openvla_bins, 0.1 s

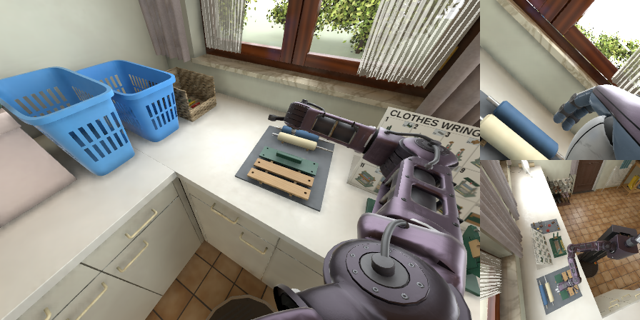R 217 -130 667, 16 43 89, 43 -84 33, 49, tips 13 8 104, 20 70 105, 5 71 105, -8 34 55, -18 33 50. Base. Head -28 46. Camera 564, 0 -69 -72

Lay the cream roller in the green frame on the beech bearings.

131 127 133 128 128 128 157 128 128 128 128 128 128 128 128 128 128 128 128 128 128 128 128 128 128 128 128
